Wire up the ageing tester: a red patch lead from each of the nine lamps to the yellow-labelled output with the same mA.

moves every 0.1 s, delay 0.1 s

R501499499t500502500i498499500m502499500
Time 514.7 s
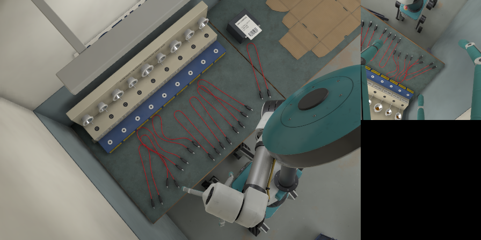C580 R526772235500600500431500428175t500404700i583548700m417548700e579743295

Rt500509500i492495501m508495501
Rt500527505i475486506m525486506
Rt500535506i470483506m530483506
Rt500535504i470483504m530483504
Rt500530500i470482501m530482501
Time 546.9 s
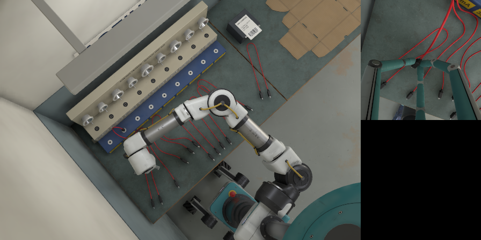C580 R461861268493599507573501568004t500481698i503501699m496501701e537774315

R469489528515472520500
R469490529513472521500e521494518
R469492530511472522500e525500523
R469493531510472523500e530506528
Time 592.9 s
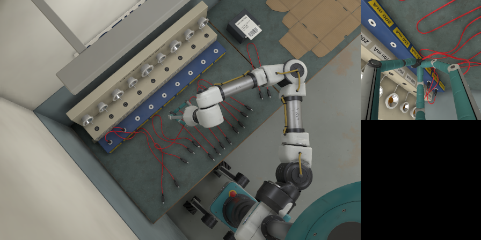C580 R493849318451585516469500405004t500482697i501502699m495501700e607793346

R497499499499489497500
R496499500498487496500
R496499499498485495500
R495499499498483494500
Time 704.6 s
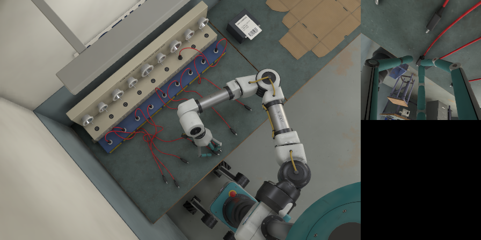C580 R540873281540588473557499582014t500473700i506503699m495505699e588813343

R507498495e496495500
R504499497499497498500e498498500
R502499498e500499500
hold
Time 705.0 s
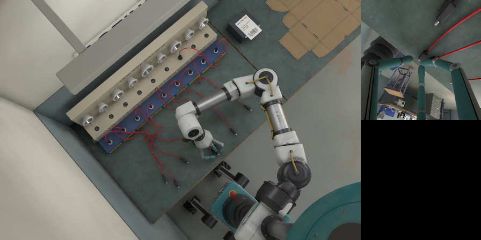C580 R542873279545585473552500585014t500473700i506503699m495505699e587811343

hold
hold
hold
R500499500503502504500
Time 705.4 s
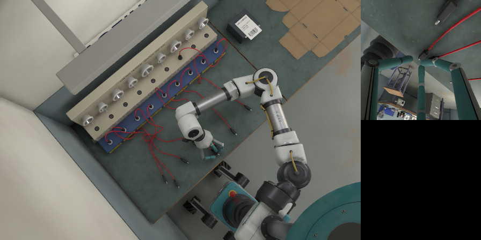C580 R542873279545585473552500585014t500473700i506503699m495505699e587811343

R500499501506504509500
R501499503509506514500
R501500503510508517500
R501500503511508518500
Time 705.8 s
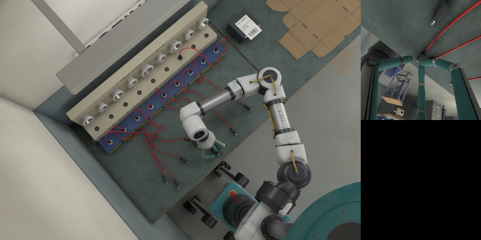C580 R542874281533592478557499582014t500473700i506503699m495505699e593809344

R500501503512508517500
R501502501511506515500
R501505500509504512500
R501508498506502508500
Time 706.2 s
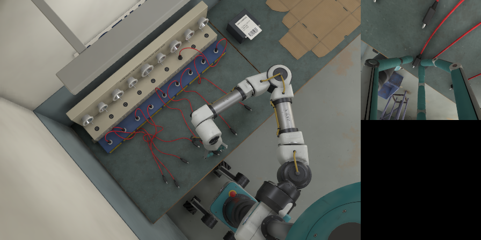C580 R541875282515598488563500578014t500473700i506503699m495505699e600807345

R500510498
R499508497500499500500
R498505497497497496500
R498503497495496493500
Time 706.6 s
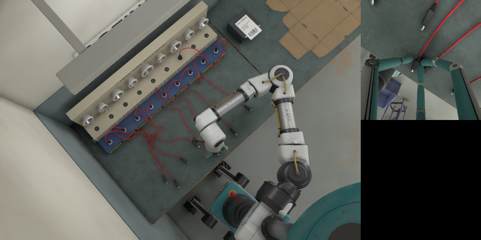C580 R540878282513599490563500578014t500473700i506503699m495503698e600808345

R498502496493497491500
R497502497492498488500
R497502497490498486500i499500500e485507497
R496503499489499484500i499499501
